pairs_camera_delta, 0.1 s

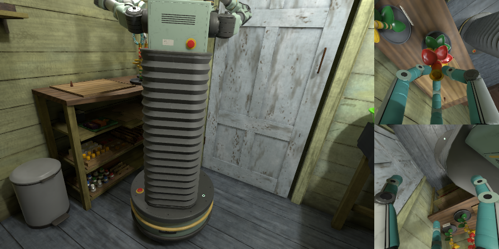R 110 -530 1136, -6 92 39, -100 -7 1, 142, tips 0 -82 147, 71 41 147, -71 41 147. L -347 -603 1424, -6 92 39, 83 26 -49, 24, tips 0 20 145, 17 -10 146, -17 -10 146. Base. Camera 1117, 6 -92 -39

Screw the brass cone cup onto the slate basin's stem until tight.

R: position x=+0 y=+0 z=+0 index index_x=+0 index_y=+0 index_z=+0 | L: position x=+0 y=-1 z=+0 rotation rx=-2.2 ry=+32.2 rz=+13.5 grip=-15 thumb thumb_x=+0 thumb_y=-13 thumb_z=-6 index index_x=-16 index_y=+10 index_z=-9 middle middle_x=+18 middle_y=+9 middle_z=-10 | base forward=+0 left=+0 turn_left=+0.0
